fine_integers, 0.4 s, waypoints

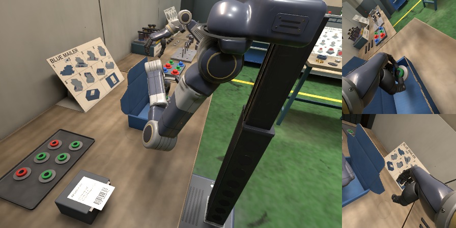R 430 -250 1120, 16 10 -98, 85 49 19, 42, tips 15 18 124, 21 75 125, 4 76 126, -12 76 122, -28 78 109. L 313 -110 951, 0 0 -100, 0 100 0, 16, tips 17 -25 107, 18 -67 108, 6 -45 62, -11 -43 56, -22 -42 51. Base. Camera 69 676 1481, 20 -77 -61, -95 -30 8
42978,-25039,111984,15167,26313,2524,4231,1523,1816,12413,2141,7526,12517,421,7568,12572,-1246,7567,12164,-2768,7796,10939,31297,-10996,95116,-78,-31399,2,1559,1743,-2530,10681,1792,-6687,10810,621,-4491,6236,-1051,-4275,5577,-2220,-4203,5108,0,0,0

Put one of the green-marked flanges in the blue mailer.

42964,-25034,111993,15164,26308,2513,4234,1513,1831,12413,2145,7530,12514,419,7551,12567,-1243,7536,12159,-2772,7779,10940,31313,-10961,91904,-73,-31401,2,70,1749,-3327,10388,1931,-5715,10395,622,-4443,6263,-1069,-4293,5539,-2150,-4125,5100,-19,-6,0
